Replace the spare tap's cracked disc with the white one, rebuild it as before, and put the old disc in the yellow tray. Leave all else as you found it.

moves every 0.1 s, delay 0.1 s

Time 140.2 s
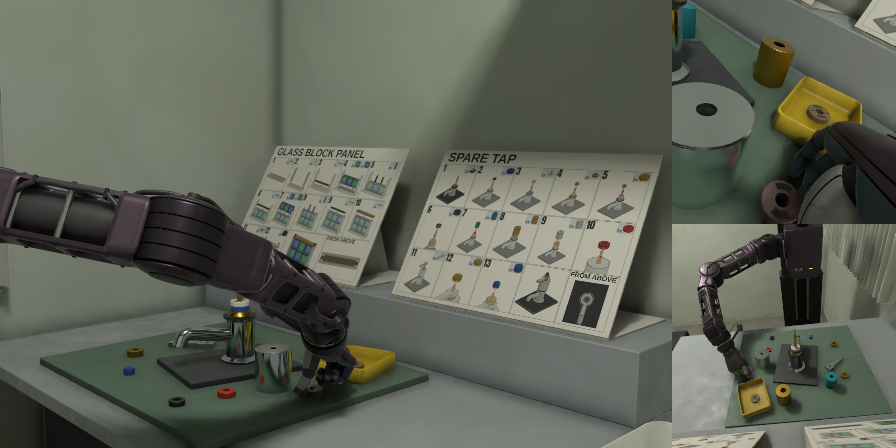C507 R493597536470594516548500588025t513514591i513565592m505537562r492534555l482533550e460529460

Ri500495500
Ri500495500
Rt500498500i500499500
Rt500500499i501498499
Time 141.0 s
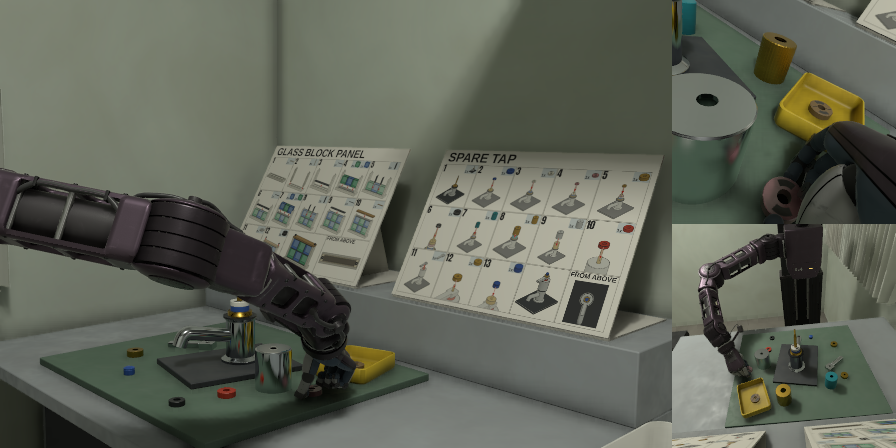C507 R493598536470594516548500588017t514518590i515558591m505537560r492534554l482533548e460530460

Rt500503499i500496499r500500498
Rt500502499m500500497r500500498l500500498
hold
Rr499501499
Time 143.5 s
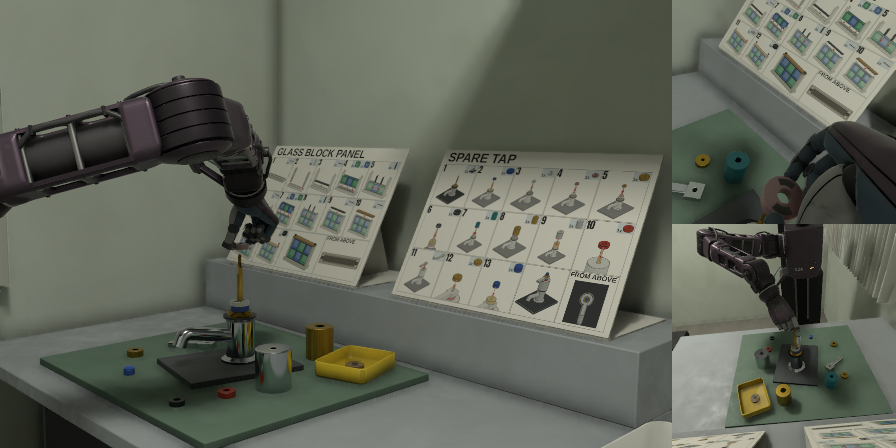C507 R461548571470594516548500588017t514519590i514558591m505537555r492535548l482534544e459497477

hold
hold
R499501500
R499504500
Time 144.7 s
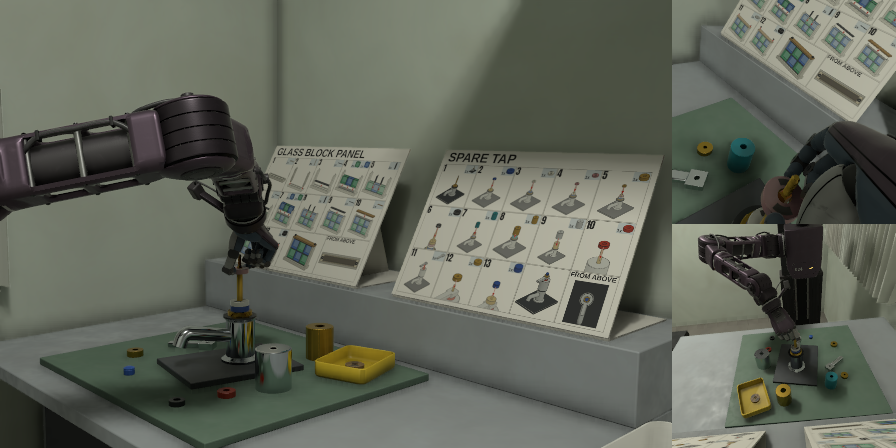C507 R461559571470594516548500588017t514519590i514559591m505537556r492535549l482534545e460502479

R499516500e500503503
R498515500
R498514500
R499512500t500501500i500497500
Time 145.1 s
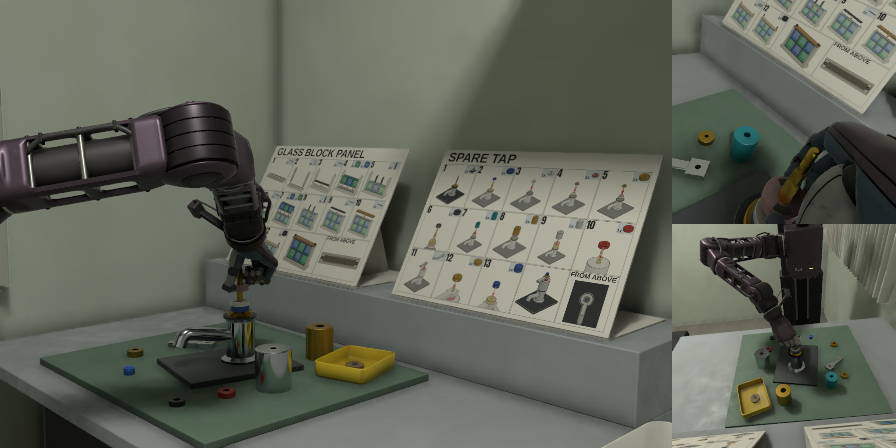C507 R461566572470594516548500588017t513519590i514559591m505537556r492535549l482534545e460504480

R499507500i500499500
R499503500t500499500i500501500
Rt500496500i500503500
Rt499495499i500504499
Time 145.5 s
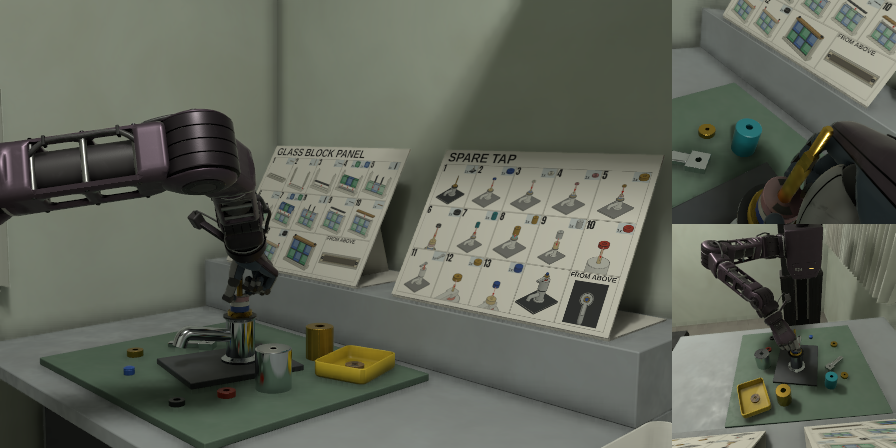C507 R461570571470594516548500588018t513518591i514560592m505537556r492535549l482534545e461506481

Rt499496500
Rt500498500i500503500m500499503r500500502l500500501
R498498500i499502500m500499504r500500503
R498491500m500500505
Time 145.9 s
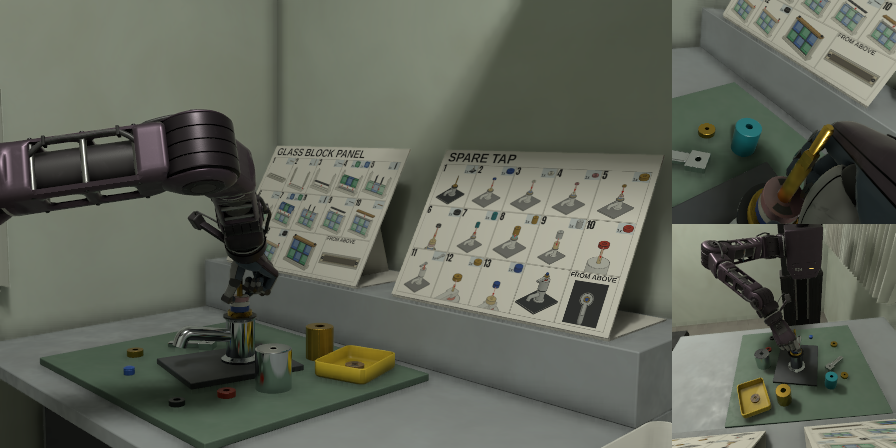C507 R461570571470594516548500588025t513514591i514564591m505537556r492535550l482534545e461506481

R499483500l500500501
R499474500m500500502r500500502l500500501
R498469500m500500501l500500501
R498467500m500500501l500500501
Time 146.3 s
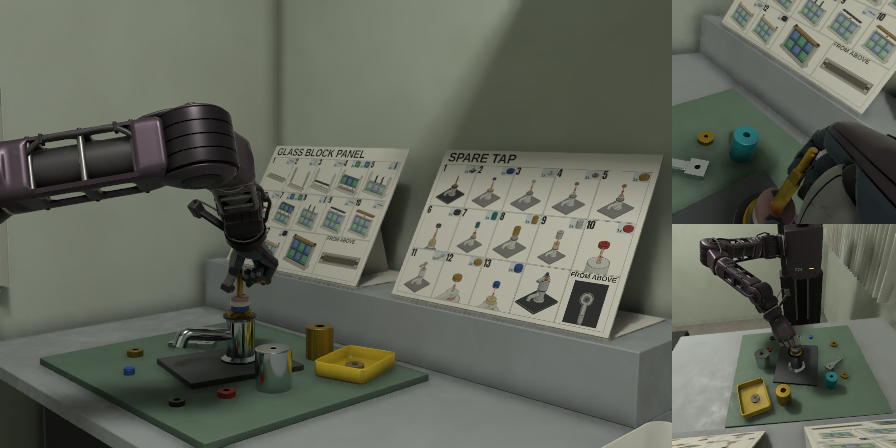C507 R461564571470594516548500588025t513513591i513565591m505537561r492535553l482534547e460503479

R497470500t500501500i500499500r500499502l501499503e497485496
R490476503t500503499i500497499m500500499r500499501l501499502
R480483506500499500500t500501500i500500501m500500501r500499501l500499502
R466492510500498500500i500500501
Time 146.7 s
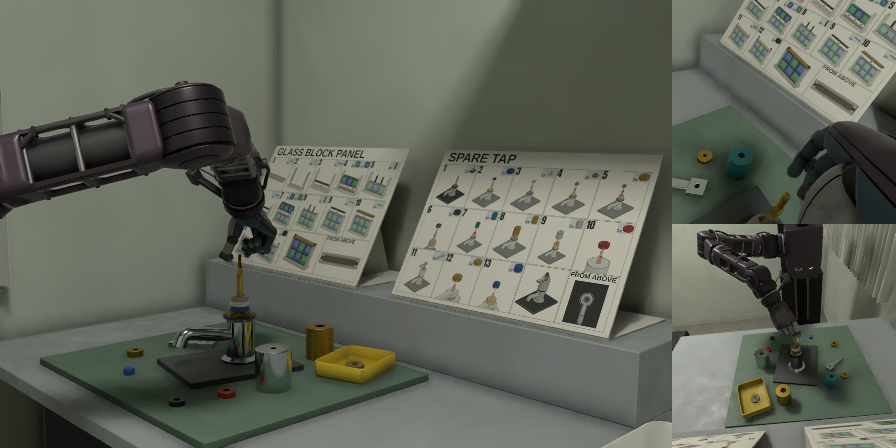C507 R460552572470594516548500588024t513514590i513564591m505537562r492534555l482533549e459497478

R456500513500497500500m500500501l500500501
R450508514500496500500
R450515514500495500500e495495525
R452522514500496500500
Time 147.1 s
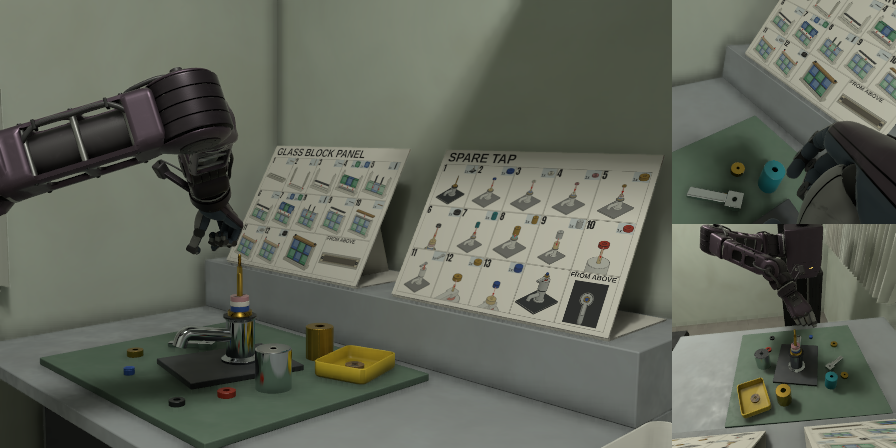C507 R443551576470594515544500590024t513515591i513564592m505537563r492534555l482533550e457493484

R456527513500496500500
R459532512500496500500
R464537510500496500500
R469542509501496500500
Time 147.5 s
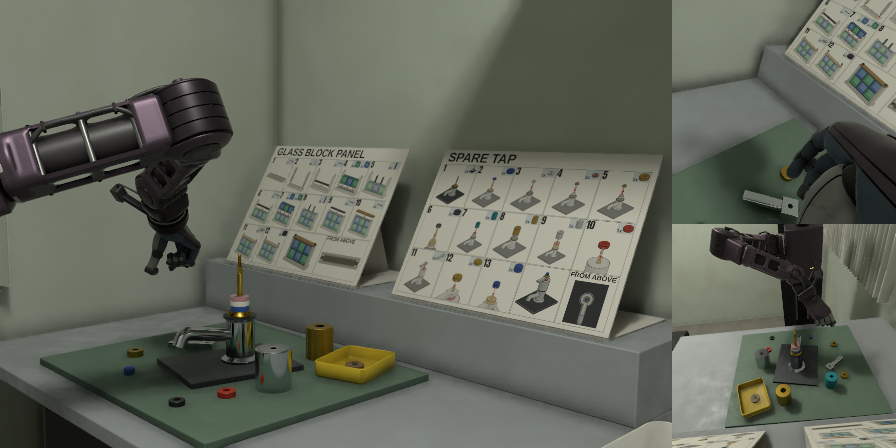C507 R425562581469594513539500592024t513515591i513564592m505537563r492534555l482533550e456497496

R475546507500496500500
R482546505500497500500e499538515
R488546503500497500500e498536512
R493538501
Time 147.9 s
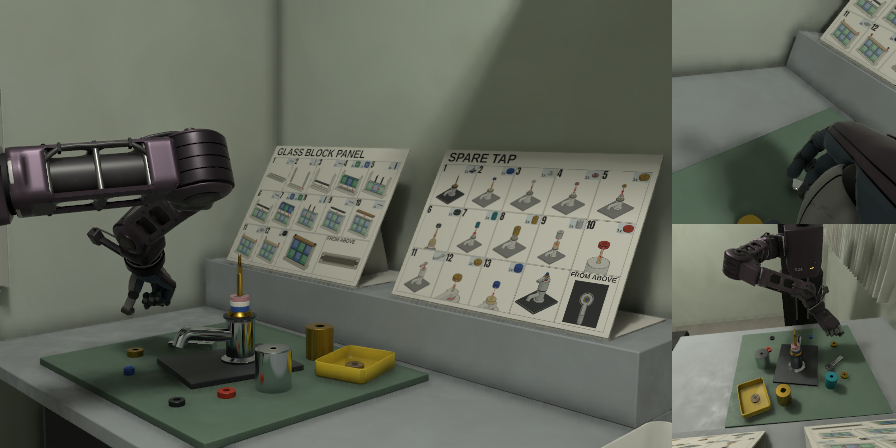C507 R415581584468594511534500594024t513515591i513564592m505537563r492534555l482533550e455513506

R497527501
R499513500
hold
hold
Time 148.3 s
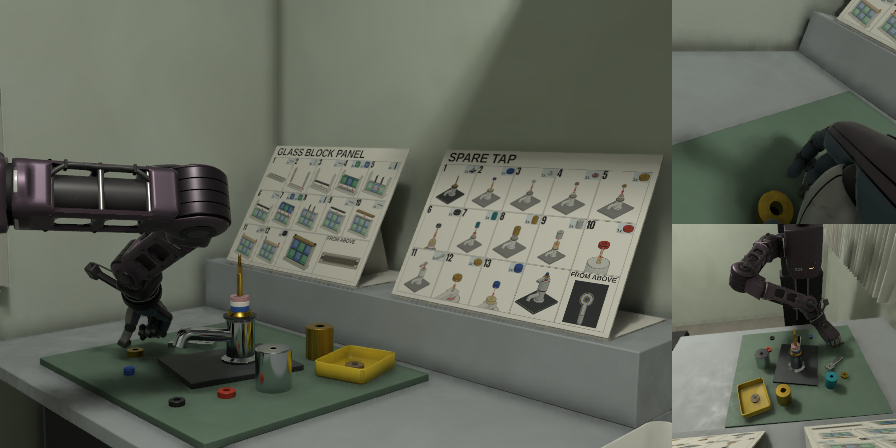C507 R413593585468594511532500595024t513515591i513564592m505537563r492534555l482533550e455523507

hold
R499505500
R499510500
R498512500
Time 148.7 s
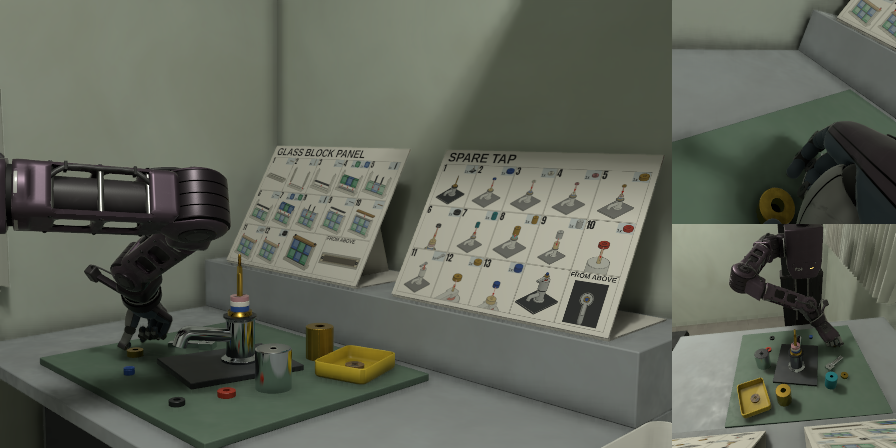C507 R413594585468594511532500595024t513515591i513564592m505537563r492534555l482533550e455524507

R499510500t501505500i501495500
R499507500
R499503500i501495500
Ri500494500
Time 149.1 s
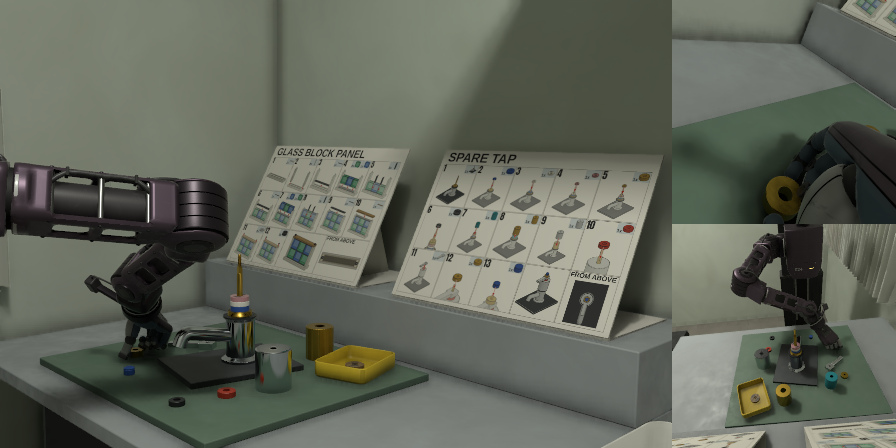C507 R413598585468594511532500595018t514518591i514560592m505537563r492534555l482533550e454528507

Rt500502500i500495500
Rt499500500i500499499
Rt500501499i501498498m500500499
Rt500503498i501495497m500500497r500500498l500500498
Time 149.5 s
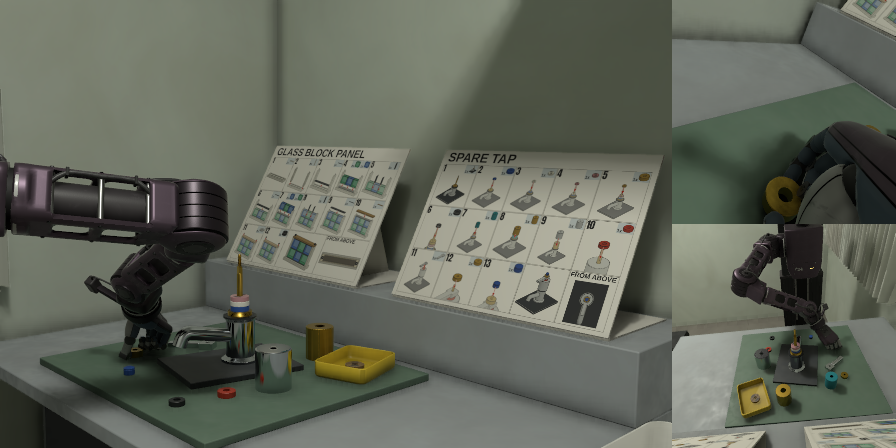C507 R413598585468594511532500595016t514519591i514557592m505537563r492534555l482533550e454528507

R499499500t500505498i501493497l501500498
R499495500t500504499i500495499m500500497r500500497
R500484500t500502499m500500497l501500498
R503472499i500496499r500500498e503474498
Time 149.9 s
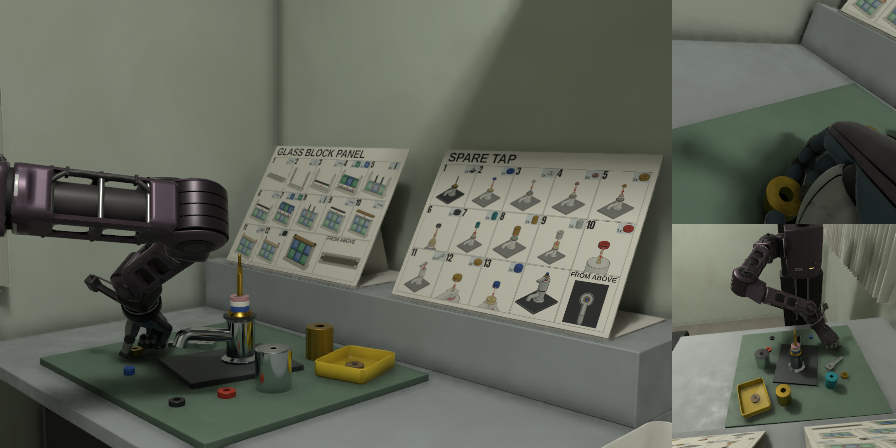C507 R413597584468594511532500595014t514520590i514557591m505537559r492534553l483533548e454527507

R510460497i501496499m500500497r500500498l500500498
R517451495t500502499
R524450493i501495498r500501498e503449481
R529452491t500503499i501494498m500500498l500501499e499447479
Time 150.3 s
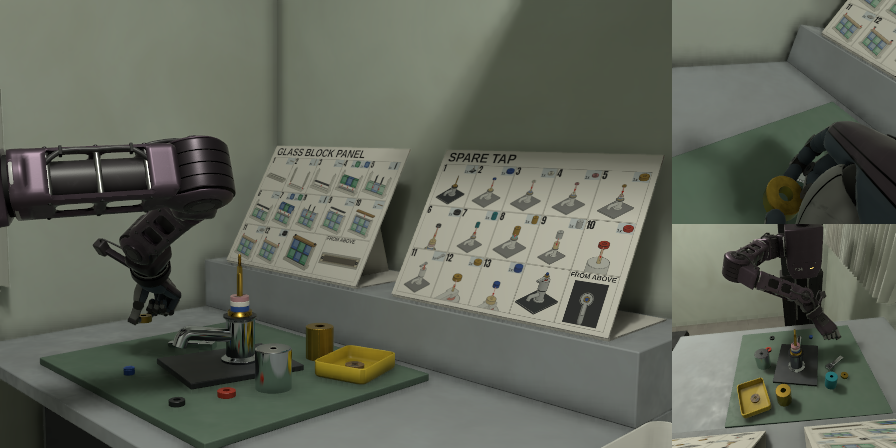C507 R419580583468594511532500595014t514521590i515557592m505537556r492534551l482533546e456514504

R533454490t500504499i501493498r500501498l500501498e499456474
R536456490i501492497m500501498e500469470
R538460489t500505498r500501498
R540463488m500501499l500501499
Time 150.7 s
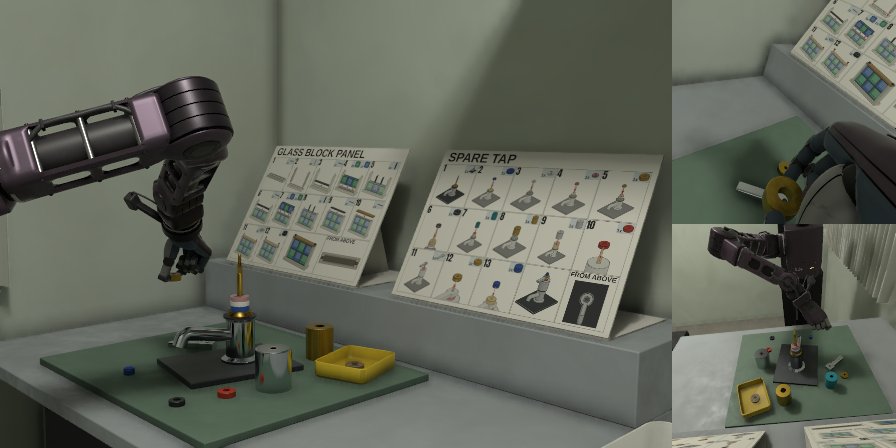C507 R433561579468594511532500595014t514521591i514557592m505537554r492535549l482534544e456496493

R542465488
R543470487m500500499r499501499l500501499
R541479487
R535489489
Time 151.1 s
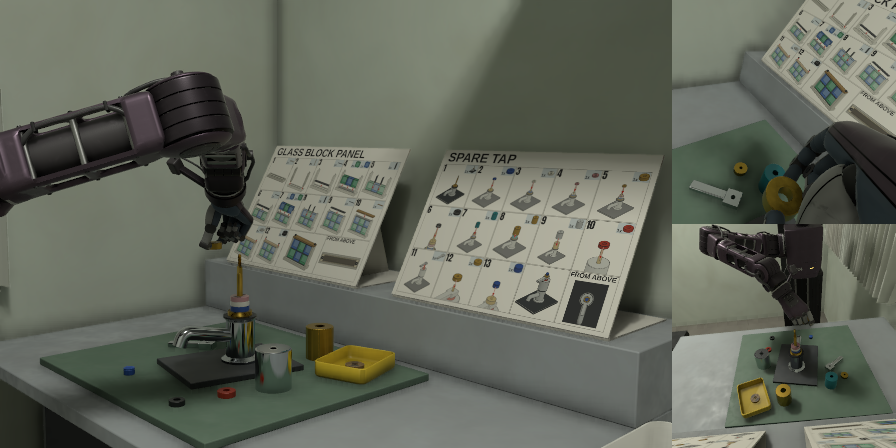C507 R452547574468594511532500595015t514521591i514557592m505538553r492536547l482535543e458495482

R523501494
R511509498500500500500
R503509499
hold
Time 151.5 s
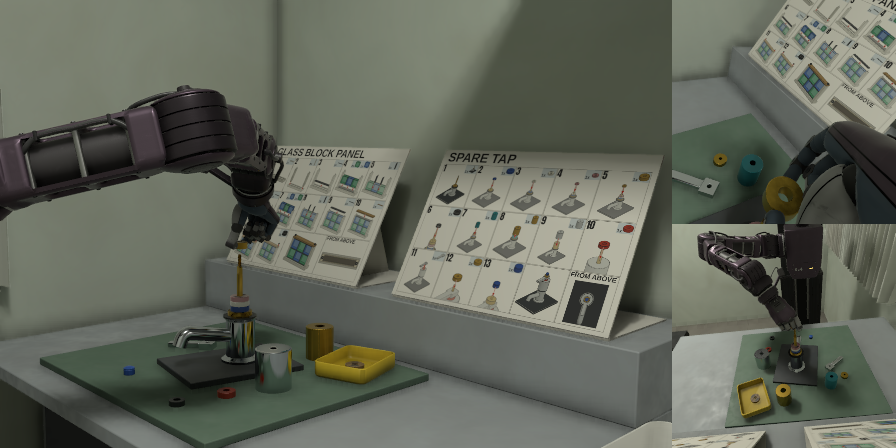C507 R461548571467594511532500595015t514521591i514557592m505538553r491536547l482535543e459499479

R498500500t500503499i501494498
Rt500501499i501496498m500500501r500500501
Rm500499502r500499501l500499501
Rm500499503r500499502l501499502
R498500500
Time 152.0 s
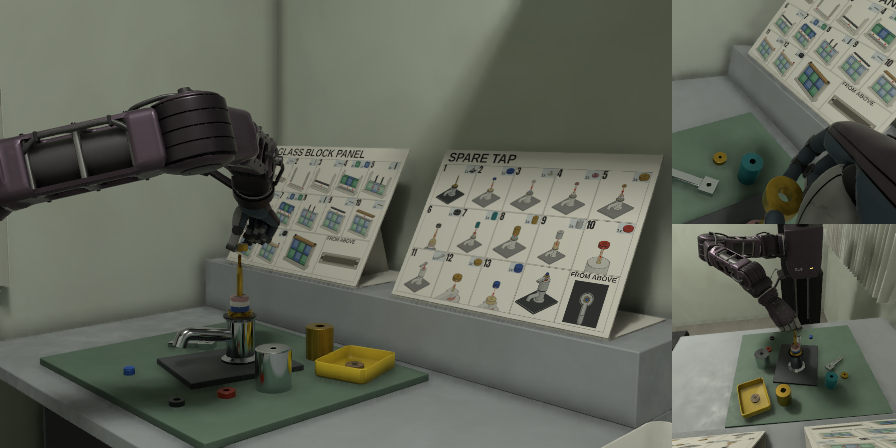C507 R461549571467594511532500595015t514520591i514557592m505537554r491536548l482535543e460500478

R498502500
R499506500
R499509500e500500501
R499512500
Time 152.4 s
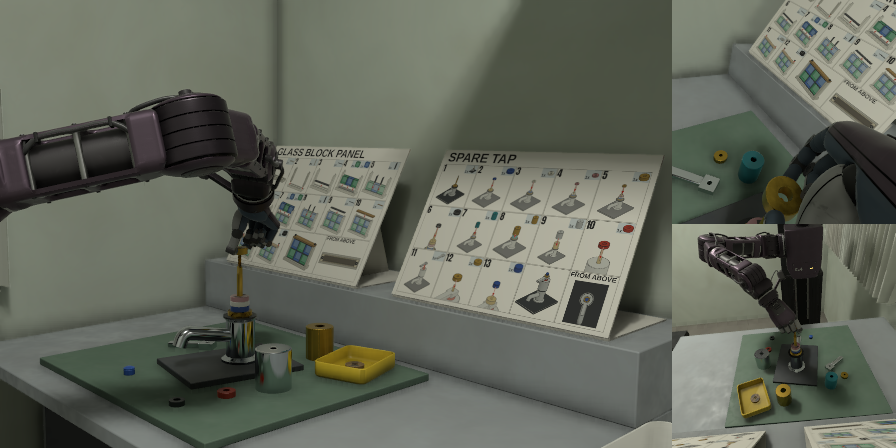C507 R461551571467594511532500595014t514520591i515557592m505537556r491535549l482534545e460501479

R498513500
R498515500
R499515500
R499515500
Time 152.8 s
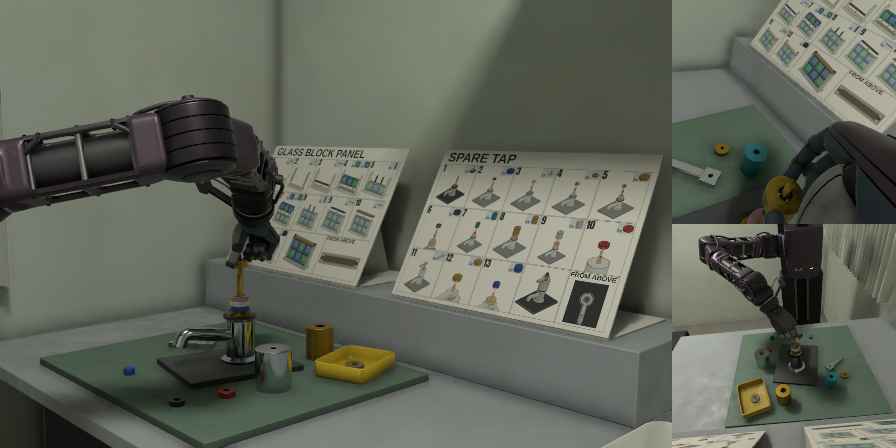C507 R461557571467594511532500595014t514520591i515557592m505537556r491535549l482534545e460502479

R499514500
R498514500
R498514500
R499513500
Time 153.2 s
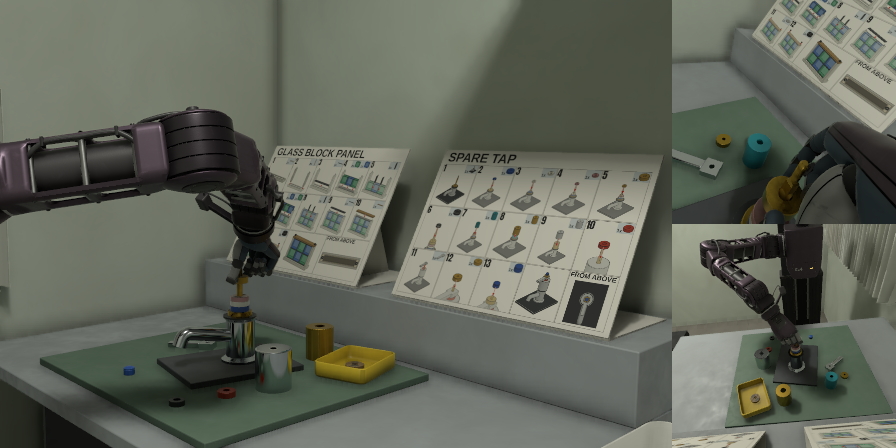C507 R461563571467594511532500595014t514520591i515557592m505537556r491535549l482534545e461505480

R499512500
R499508500i500498500
R498504500t500501500i500500501
R498501500t500498500i500502500
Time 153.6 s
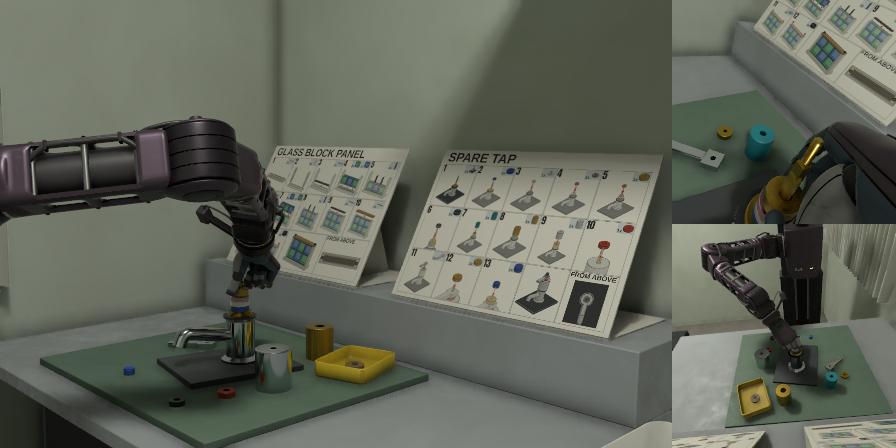C507 R461568571467594511532500595015t514520591i514557592m505537556r491535549l482534545e461508481

Rt500495501i500504499
Rt499493501i499506499m500500502r500500501l500500501
Rt499496499m500500504r500498503
Rt499499499i499502500m500500505
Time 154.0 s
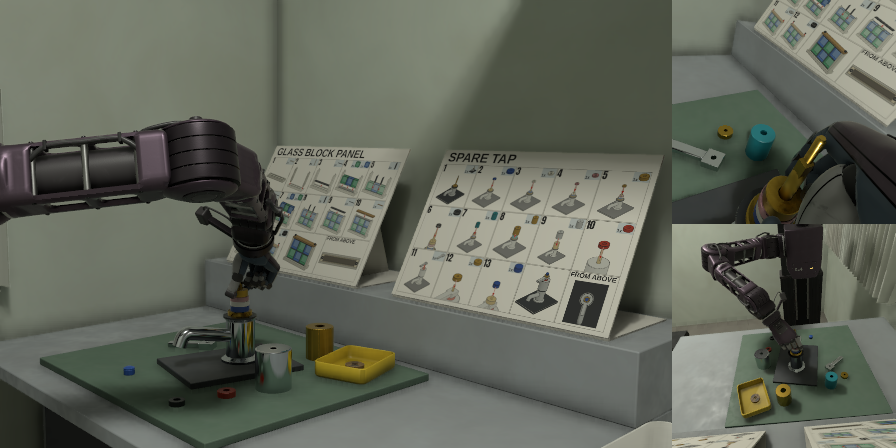C507 R461568571467594511532500595023t514515592i514562592m505537557r491535550l482534545e461508481

R499493500t500501499m500500504r500499503l500500501
R499481500m500500503l500500501
R499469500r500500502l501498503e498485497
R498460500r500500502e497481497
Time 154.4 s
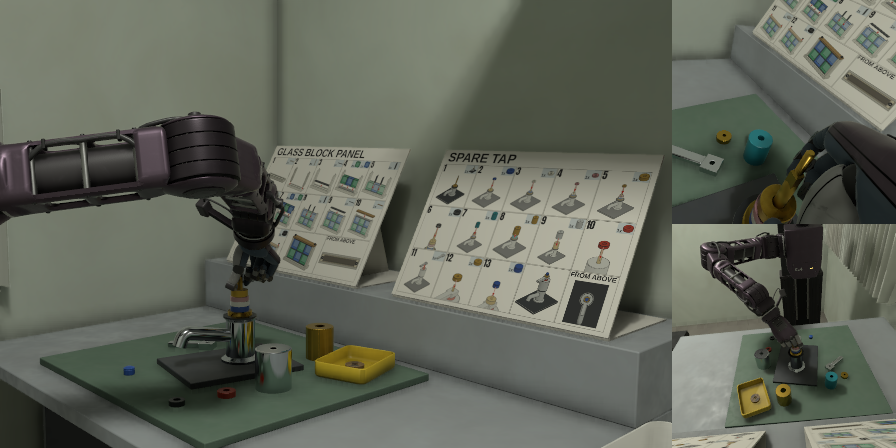C507 R461563571467594511532500595023t514515590i513563592m505537562r491534553l482534547e461507480

R496462496t500501500i500498499l501499503e496480491
R494470489500501500500t500504499i501495498m500500499r500501500l500501500e497485485
R491483477500502500500t500501500i500498500m500500501r500500501l500500501e497489474
R487495464500503500500i500501501l500500501
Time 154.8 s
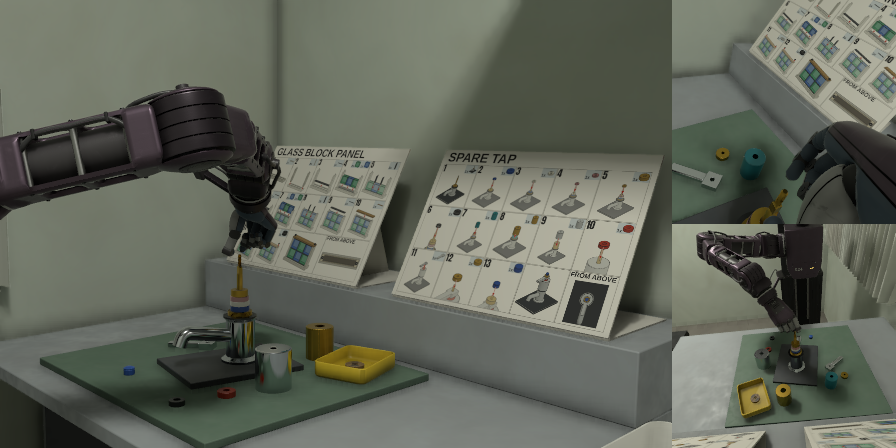C507 R460549568468594512533500594019t514517590i514560590m505537562r492534555l482533549e460499476

R483506455500503500500m500500501r500500501
R482514453500503500500i500501500
R482521453499504500500
R483526456499504500500e491523454
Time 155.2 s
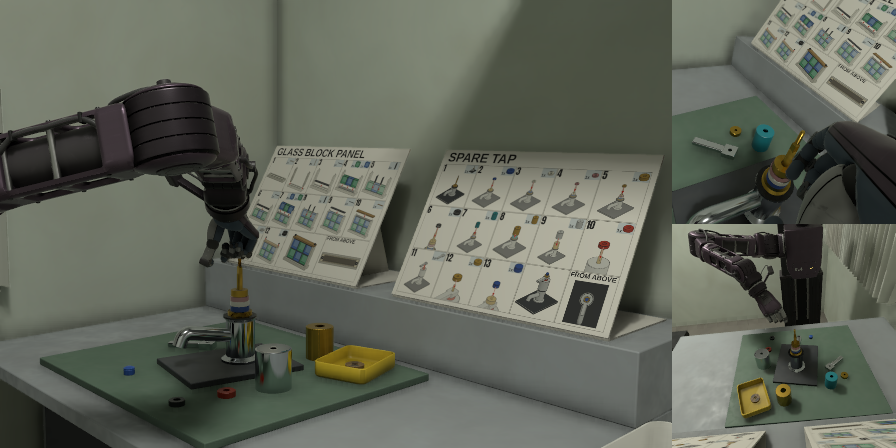C507 R454553550469594514538499593021t514516590i514562592m505537563r492534556l482533550e458499459

R484531459500504500500e489528458
R485535462500503500500e487532460
R486539466499503500500
R488543471499504500500
